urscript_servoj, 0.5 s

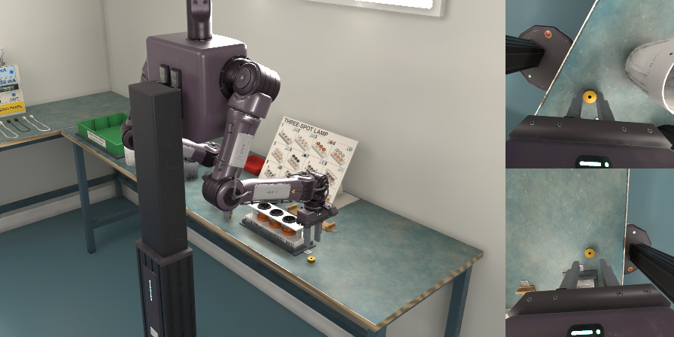R joints -27 -1 5 108 -16 -81 -80, 306 -235 85, 1 1 -100, -100 -1 -1, 38. L joints -20 20 -18 96 -31 -67 -8, 281 184 21, 0 0 -100, 87 48 0, 25. Torso joints 945. Base. Camera -853 -1308 1018, 59 70 -40, 77 -64 0
servoj([-0.4663, -0.0089, 0.0959, 1.8833, -0.2776, -1.4053, -1.3919]) # right
rq_move(166) # right
servoj([-0.3566, 0.3565, -0.3096, 1.6774, -0.5360, -1.1629, -0.1424]) # left
rq_move(197) # left
set_torso([0.945])
set_base([0.000, 0.000, 0.0000])

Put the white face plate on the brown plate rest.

servoj([-0.4370, 0.0576, -0.1137, 1.9896, -0.2264, -1.5465, -1.2228]) # right
rq_move(73) # right
servoj([-0.3559, 0.3506, -0.3064, 1.6744, -0.5350, -1.1675, -0.1382]) # left
rq_move(167) # left
set_base([0.000, 0.000, -0.0002])
